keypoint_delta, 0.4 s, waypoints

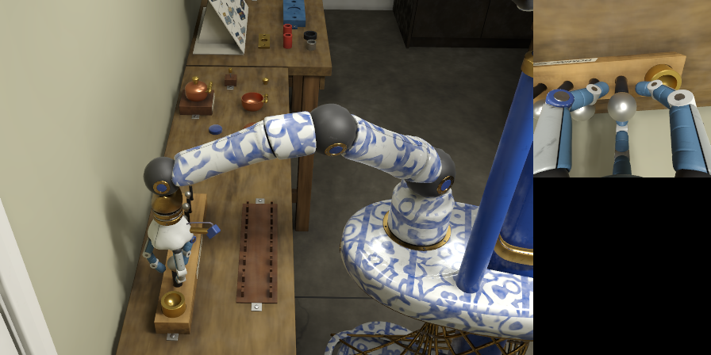R -190 968 870, 0 100 -2, -57 -2 -82, 40, tips 0 -28 146, 25 14 147, -24 14 146. Base. Camera 1060, 1 63 77, 100 -1 0

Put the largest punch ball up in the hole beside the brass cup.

R510448500503501503498501496t500500500i498499500m500500500 B500500500
